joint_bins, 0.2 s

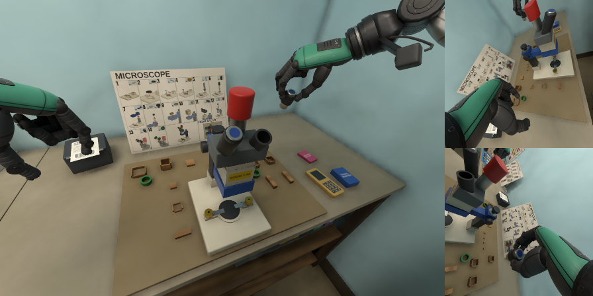R joints 127 78 -90 101 117 -64 -45, 541 -297 304, 38 1 -92, 42 89 19, 22, tips 15 28 124, 24 65 125, 6 66 125, -10 42 56, -22 41 51. L joints 127 72 -87 125 107 -71 7, 430 162 262, 0 1 -100, -66 75 0, 34, tips 15 -13 124, 15 -80 126, 6 -44 74, -10 -40 66, -21 -39 59. Torso joints 185. Base. Head -14 26. Camera 181 -23 443, 77 -22 -60, -24 -97 5

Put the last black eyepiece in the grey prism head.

137 132 140 148 136 115 122 21 128 128 128 128 128 128 128 128 128 128 128 128 128 128 128 128 128 128 128 128 128 128 91 128 128 128 128 128 128 128 128 128 128 128 128 128 128 128 128 128 128 128 128 128
